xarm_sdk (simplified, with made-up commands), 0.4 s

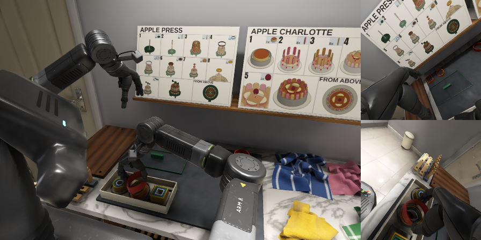R 431 110 947, 0 -15 -99, 0 99 -15, 60, tips 14 10 124, 24 85 125, 6 85 125, -10 43 55, -22 42 51. L 554 152 1205, 0 0 -100, -100 0 0, 96, tips 15 12 123, 23 -106 124, 6 -106 125, -10 -40 66, -21 -39 60. Base. Camera -76 -231 1505, 83 27 -48, 30 -95 -2
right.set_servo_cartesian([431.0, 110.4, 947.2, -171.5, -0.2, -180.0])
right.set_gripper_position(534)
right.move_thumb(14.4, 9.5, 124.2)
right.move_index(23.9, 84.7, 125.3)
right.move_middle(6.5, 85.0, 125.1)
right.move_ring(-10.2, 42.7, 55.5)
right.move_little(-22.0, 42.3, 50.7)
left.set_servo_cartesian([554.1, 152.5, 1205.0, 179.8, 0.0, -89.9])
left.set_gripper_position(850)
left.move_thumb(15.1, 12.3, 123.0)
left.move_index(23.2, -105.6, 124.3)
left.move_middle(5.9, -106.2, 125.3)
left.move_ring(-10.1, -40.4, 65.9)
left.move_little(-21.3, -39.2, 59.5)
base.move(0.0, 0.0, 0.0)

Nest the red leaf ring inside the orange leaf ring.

right.set_servo_cartesian([431.4, 108.7, 946.8, -171.5, -0.2, -180.0])
right.set_gripper_position(401)
right.move_thumb(15.0, 27.5, 122.3)
right.move_index(23.5, 75.4, 124.4)
right.move_middle(6.2, 76.1, 123.8)
right.move_ring(-10.4, 42.6, 55.5)
right.move_little(-21.4, 41.8, 51.1)
left.set_servo_cartesian([554.2, 152.4, 1205.0, 179.8, 0.0, -89.9])
left.move_thumb(15.1, 12.0, 123.1)
left.move_index(23.1, -105.7, 124.2)
left.move_ring(-10.4, -40.6, 66.1)
left.move_little(-21.0, -39.3, 59.5)
base.move(-0.1, -0.1, 0.0)
